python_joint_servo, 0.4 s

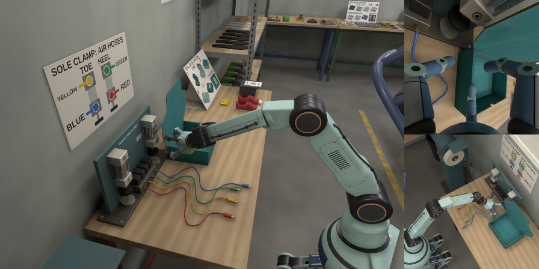R joints -1 25 84 -64 34 146, 682 -116 124, 60 -49 -63, -29 -87 40, 53, tips 0 -42 144, 27 16 133, -27 15 133. Torso joints 155. Base. Camera 311 755 810, 24 -80 -55, -96 -29 1
arm.servo_j([-0.012, 0.428, 1.471, -1.113, 0.585, 2.551])
arm.gripper.move(0.053)
arm.move_thumb(0.000, -0.042, 0.144)
arm.move_index(0.027, 0.016, 0.133)
arm.move_middle(-0.027, 0.015, 0.133)
torso.move(0.155)
base.move(0.000, 0.000, 0.000)

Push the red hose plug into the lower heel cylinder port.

arm.servo_j([-0.013, 0.580, 1.409, -1.226, 0.589, 2.672])
arm.gripper.move(0.037)
arm.move_thumb(0.000, -0.032, 0.132)
arm.move_index(0.021, 0.013, 0.133)
arm.move_middle(-0.021, 0.012, 0.133)
